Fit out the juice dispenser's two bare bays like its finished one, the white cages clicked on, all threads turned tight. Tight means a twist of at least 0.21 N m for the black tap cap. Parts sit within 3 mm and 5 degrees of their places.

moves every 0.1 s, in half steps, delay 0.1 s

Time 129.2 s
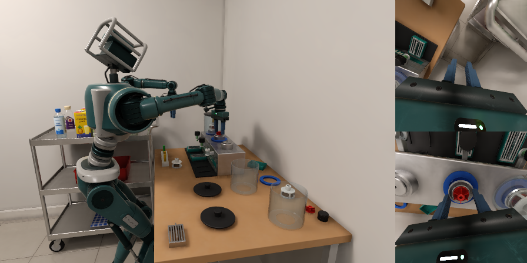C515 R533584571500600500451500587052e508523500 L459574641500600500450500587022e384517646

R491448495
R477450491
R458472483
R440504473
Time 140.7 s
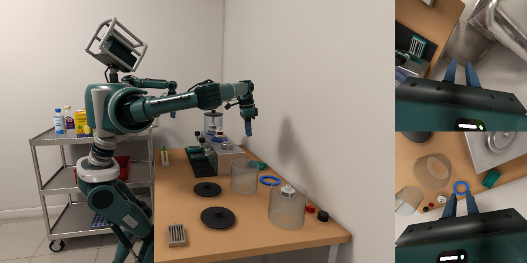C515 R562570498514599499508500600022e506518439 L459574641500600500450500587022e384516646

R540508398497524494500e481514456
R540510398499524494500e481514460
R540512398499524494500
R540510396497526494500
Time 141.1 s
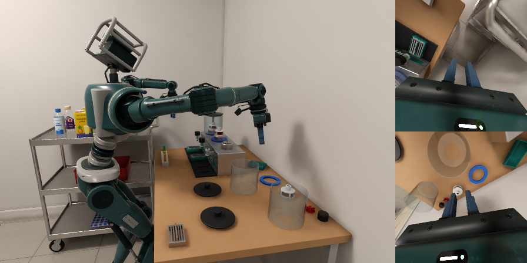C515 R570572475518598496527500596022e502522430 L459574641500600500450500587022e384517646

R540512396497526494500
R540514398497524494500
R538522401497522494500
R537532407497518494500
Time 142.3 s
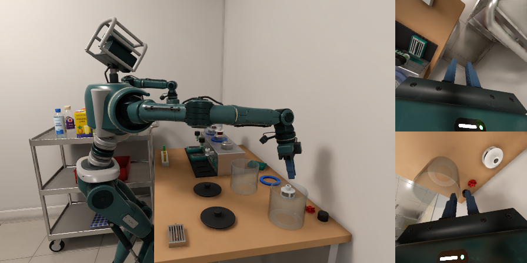C515 R584590438522597488550500587022e500530426 L459574641500600500450500587022e384516646

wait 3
R500516500
R500534498e502500504
R500544498e502504504
R500542500
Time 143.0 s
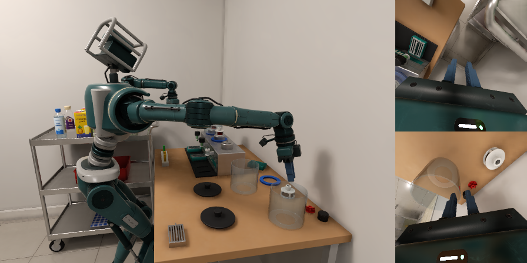C515 R584595437522597487550500587022e501530426 L459574641500600500450500587022e384516646

R498538500
R498528500
R500514500500502500500
hold
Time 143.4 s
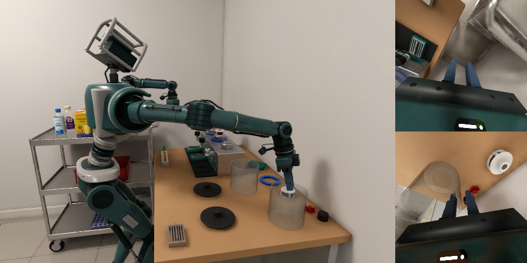C515 R584602437521597487550500587022e502532427 L459574641500600500450500587022e384516646

R500498500500500500500
R500498500500500500478
R500500500
hold
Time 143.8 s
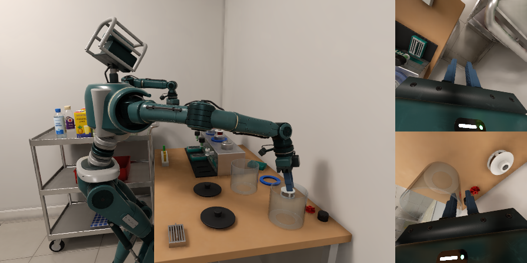C515 R584602438521597487551500586008e502532427 L459574641500600500450500587022e384516646

R500502500
hold
hold
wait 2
R500480500
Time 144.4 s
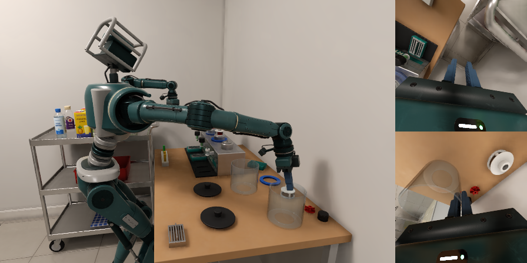C515 R584602438521597487551500586005e502532427 L459574641500600500450500587022e384516646

R498456502500498500500
R495430513500494500500
R489412527500488500500
R483410544500484500500
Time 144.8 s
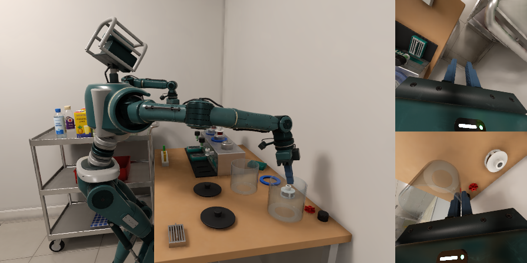C515 R584591440522597488548500588005e500529425 L459574641500600500450500587022e384516646

R477418559498480500500
R470428572498478500500
R466438583500478500500
R464448587500478502500e501474510
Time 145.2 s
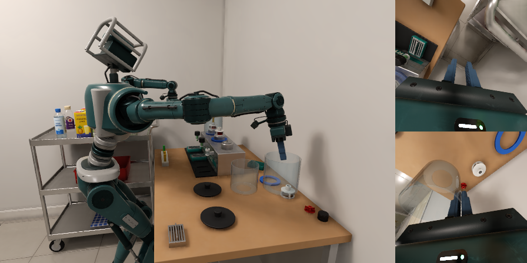C515 R578574454524597491534500594005e499524424 L459574641500600500450500587022e384516646

R463456591500478502500
R463460591500478500500
R463462591500476500500
R461464593500476500500
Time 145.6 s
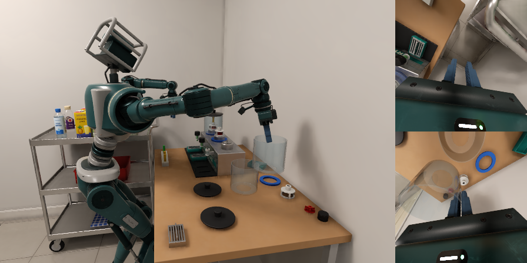C515 R570564474525597496517500599005e501520428 L459574641500600500450500587022e384517646

R461466595500478500500
R461466595500478500500
R459468596498478502500
R461472595498478500500e516470550
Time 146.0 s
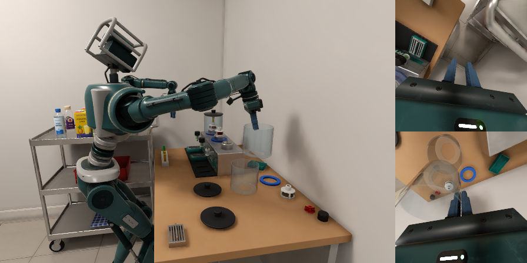C515 R561556495525597500500500600005e504515437 L459574641500600500450500587022e384516646

R461474595500478500500e514470551
R459474596500478500500e515476557
R459478596500478500500e513478561
R459482598500478500500e509478561
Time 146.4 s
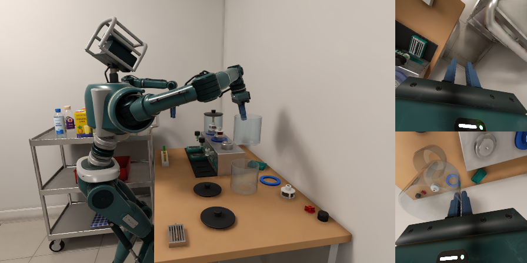C515 R552551516524597504483500598005e508509449 L459574641500600500450500587022e384516646

R459482598500478500500e508480568
R459486598500478500500e507484572
R459488598500478500500e505488574
R457488598500476500500e499484577
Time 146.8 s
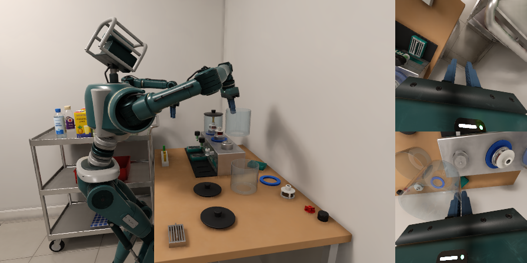C515 R544547538523597508466500594005e509505465 L459574641500600500450500587022e384516646

R457490598500476500500
R460492600500478500500
R460496600500480500500
R459498598500482498500
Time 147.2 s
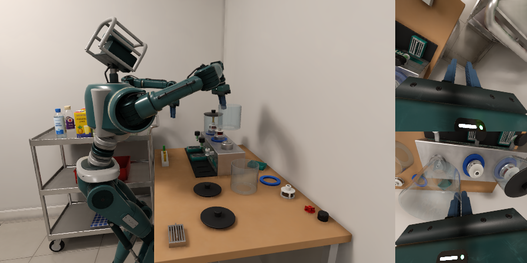C515 R534546561521597512450500587005e508504484 L459574641500600500450500587022e384516646

R459500594500488498500
R465506581500494500500
R473512562
R486518534
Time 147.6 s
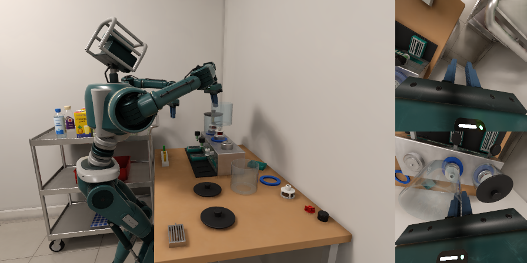C515 R526547580520597513444500583005e503505501 L459574641500600500450500587022e384516646

R495520513
R498514502
hold
R500498500500500498500
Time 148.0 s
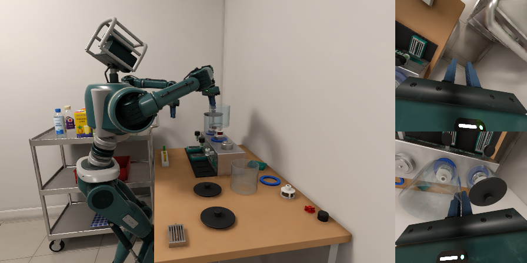C515 R525550583520597514444500583005e503507502 L459574641500600500450500587022e384516646

hold
hold
hold
hold
R502516500
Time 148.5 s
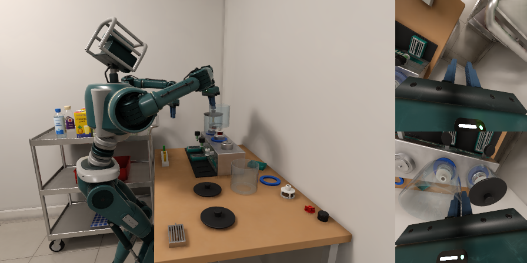C515 R525550583521597514444500583005e503506502 L459574641500600500450500587022e384516646

R504536502
R506546501
R504546500
R500546500
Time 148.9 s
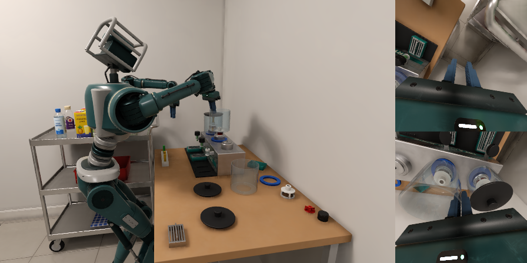C515 R526559583521597514444500583005e505511502 L459574641500600500450500587022e384516646

R502544500
R500540500
R500532500e502508500
R500518500
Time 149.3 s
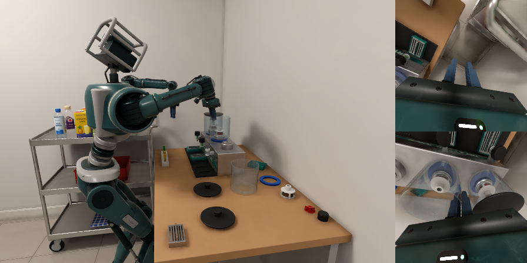C515 R526569584521597514444500583005e506514502 L459574641500600500450500587022e384516646

hold
hold
hold
R498498498500500500517
hold
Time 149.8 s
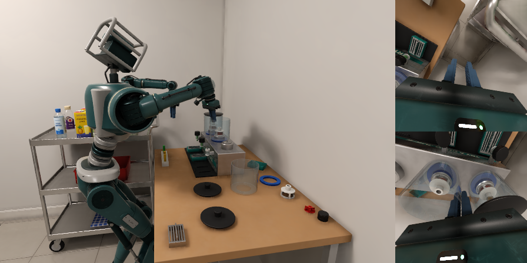C515 R526569583521597514444500583011e506514502 L459574641500600500450500587022e384516646

R500498500
hold
hold
hold
hold
